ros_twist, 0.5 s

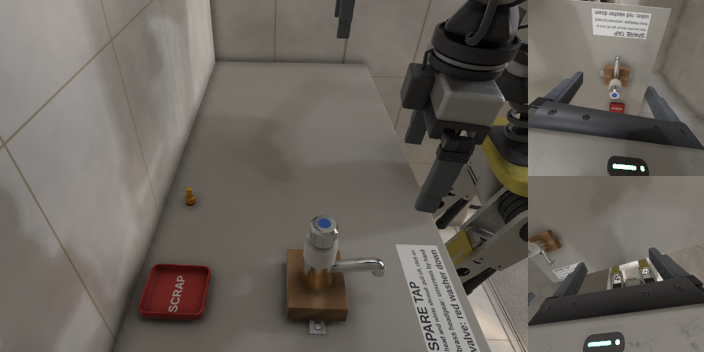R 402 32 323, 0 0 -100, 0 -100 0, 110. L 320 380 268, 3 -4 -100, 8 100 -4, 110. Base. Camera 463 725 526, 9 -76 -64, -99 -12 0

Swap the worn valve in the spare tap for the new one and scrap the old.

right_twist: {linear: {x: 0.000, y: 0.000, z: 0.000}, angular: {x: 0.00, y: 0.00, z: 0.00}}
right_gripper: {position: 0.110}
left_twist: {linear: {x: 0.026, y: 0.068, z: -0.060}, angular: {x: -0.13, y: -0.08, z: -0.49}}
left_gripper: {position: 0.110}
cmd_vel: {linear: {x: 0.000, y: 0.000}, angular: {z: 0.000}}
